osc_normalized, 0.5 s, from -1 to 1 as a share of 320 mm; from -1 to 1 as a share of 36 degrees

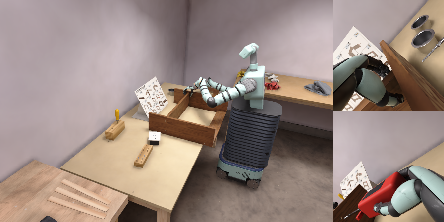R 622 -156 850, 10 99 -1, 99 -10 1, 36, tips 13 15 105, 18 64 105, 3 63 105. L 621 124 855, 15 0 -99, -99 0 -15, 42, tips 13 -12 105, 17 -66 105, 4 -66 105. Base. Camera 27 2137 1787, 33 -82 -47, -92 -39 4

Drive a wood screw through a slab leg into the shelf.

[0.000, 0.000, 0.000, 0.000, 0.000, 0.000, 0.46, 0.000, 0.000, 0.000, 0.000, 0.000, 0.000, 0.000, 0.000, 0.000, 0.002, -0.015, -0.094, 0.000, 0.000, 0.000, -0.05, 0.000, 0.000, 0.000, 0.000, 0.000, 0.000, 0.000, 0.000, 0.000, 0.000, 0.000, 0.000]
